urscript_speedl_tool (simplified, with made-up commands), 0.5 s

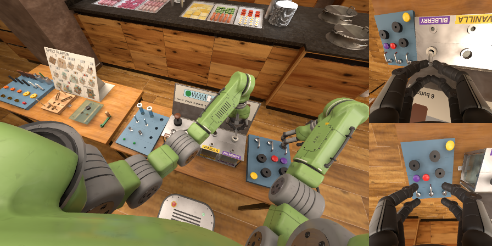R 493 595 263, 0 100 0, -95 0 32, 46, tips 18 -31 147, 18 31 146, -18 31 146, -18 -31 146. L 260 591 372, 23 97 -8, -92 25 31, 4, tips 18 10 146, 18 -10 146, -18 -4 146, -18 7 146. Base. Camera 832, 0 84 55, 100 0 0

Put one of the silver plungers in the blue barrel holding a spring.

right: speedl(in_tool([-0.001, -0.002, 0.001, 0.00, 0.00, 0.00]), a=5)
right: rq_move(161)
right: set_thumb([0.000, 0.000, 0.000])
right: set_index([0.000, 0.000, 0.000])
right: set_middle([0.000, 0.000, 0.000])
right: set_ring([0.000, 0.000, 0.000])
left: speedl(in_tool([0.001, 0.001, 0.010, -0.10, 0.01, 0.00]), a=5)
left: rq_move(255)
left: set_thumb([0.001, 0.008, 0.006])
left: set_index([0.000, -0.012, 0.008])
left: set_middle([0.000, -0.012, 0.008])
left: set_ring([0.000, 0.012, 0.008])
set_base([0.000, 0.000, 0.000])
